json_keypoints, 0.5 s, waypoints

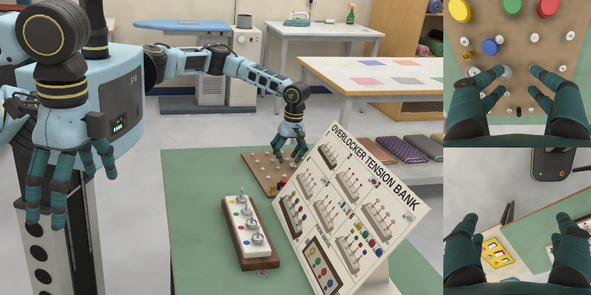R 260 -396 349, 0 0 -100, 0 100 0, 112, tips 19 -66 131, 19 66 131, -19 66 131, -19 -66 131. L 482 407 58, -1 -1 -100, -89 -45 1, 37, tips 18 27 131, 19 -26 131, -19 -26 131, -19 26 131. Base. Camera 578 -807 660, -23 87 -44, 96 28 5
{"right": {"points": [260.0, -396.5, 468.5, 260.0, -462.2, 348.4, 259.8, -330.5, 348.6], "thumb": [18.6, -65.8, 131.2], "index": [18.6, 65.7, 131.2], "middle": [-18.6, 65.7, 131.2], "ring": [-18.6, -65.7, 131.2]}, "left": {"points": [483.4, 408.7, 177.9, 457.1, 394.4, 58.2, 507.8, 420.0, 57.5], "thumb": [18.4, 26.6, 131.1], "index": [18.6, -26.4, 131.3], "middle": [-18.6, -26.4, 131.3], "ring": [-18.6, 26.2, 130.9]}, "base": [0.0, 0.0, 0.000]}

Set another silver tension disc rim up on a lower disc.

{"right": {"points": [259.8, -396.8, 468.5, 259.8, -462.3, 348.3, 259.7, -330.6, 348.6]}, "left": {"points": [496.7, 434.9, 168.9, 471.7, 421.9, 48.8, 522.4, 447.5, 48.9], "thumb": [18.4, 26.1, 131.0], "index": [18.6, -26.1, 131.2], "middle": [-18.6, -26.5, 131.3], "ring": [-18.6, 26.6, 130.7]}, "base": [-0.1, 0.0, 0.000]}
